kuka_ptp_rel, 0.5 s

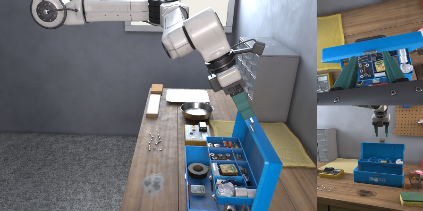R joints 39 92 98 94 119 82 -92, 520 -646 281, 35 -35 -87, -71 -71 0, 51. Torso joints 560. Camera -74 -990 575, 61 68 -40, 75 -67 0

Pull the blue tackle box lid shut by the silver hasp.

PTP_REL {A1 0.96, A2 -2.33, A3 1.90, A4 -3.97, A5 2.01, A6 -2.91, A7 1.43}
